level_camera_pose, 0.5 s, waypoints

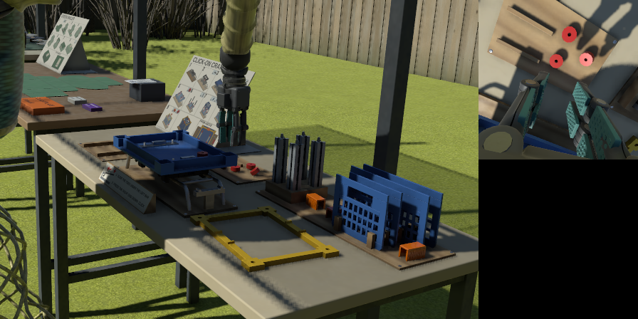R 3 446 1805, 1 100 -1, 69 -2 -72, 38. Base. Camera 562, 1 27 96, 100 -5 0
R501611701501600499569498428038 B500500500

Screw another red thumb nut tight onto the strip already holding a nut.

R503624708502600499588498453037
